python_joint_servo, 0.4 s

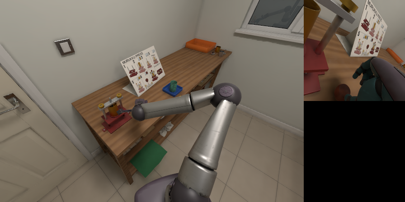R joints 44 57 80 120 -123 67 103, 564 74 63, 29 -6 -96, 94 -18 29, 24, tips 15 19 124, 15 74 125, 7 43 74, -10 40 66, -21 39 60. Torso joints 619. Base. Camera 22 132 650, 70 -19 -68, -26 -97 0
arm.servo_j([0.777, 0.987, 1.401, 2.092, -2.143, 1.170, 1.793])
arm.gripper.move(0.024)
arm.move_thumb(0.015, 0.019, 0.124)
arm.move_index(0.015, 0.074, 0.125)
arm.move_middle(0.007, 0.043, 0.074)
arm.move_ring(-0.010, 0.040, 0.066)
arm.move_little(-0.021, 0.039, 0.060)
torso.move(0.619)
base.move(0.000, 0.000, 0.000)

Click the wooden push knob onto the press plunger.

arm.servo_j([0.776, 0.986, 1.401, 2.092, -2.142, 1.170, 1.793])
arm.gripper.move(0.067)
arm.move_thumb(0.015, -0.006, 0.124)
arm.move_index(0.020, 0.101, 0.126)
arm.move_middle(0.004, 0.071, 0.118)
arm.move_little(-0.021, 0.039, 0.059)
